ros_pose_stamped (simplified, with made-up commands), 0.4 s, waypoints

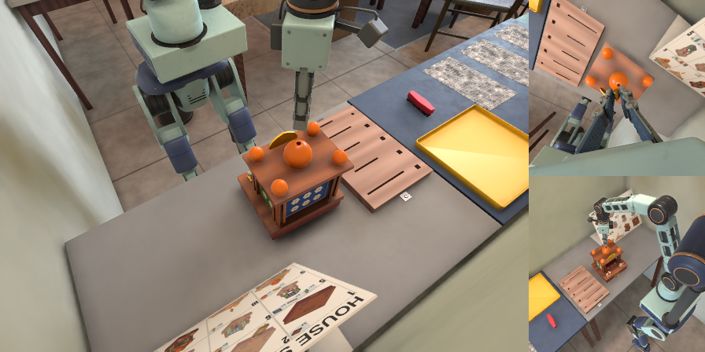R 511 41 273, -1 0 -100, 71 -70 -1, 14. Base. Camera 804 -210 629, -50 29 -81, 54 84 -4
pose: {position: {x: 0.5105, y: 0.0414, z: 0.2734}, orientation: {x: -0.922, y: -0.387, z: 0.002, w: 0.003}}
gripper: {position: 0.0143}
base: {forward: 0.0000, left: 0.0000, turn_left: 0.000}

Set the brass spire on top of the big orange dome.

pose: {position: {x: 0.5134, y: 0.0368, z: 0.2503}, orientation: {x: -0.924, y: -0.382, z: 0.002, w: -0.001}}
gripper: {position: 0.0000}
base: {forward: -0.0004, left: -0.0003, turn_left: 0.000}
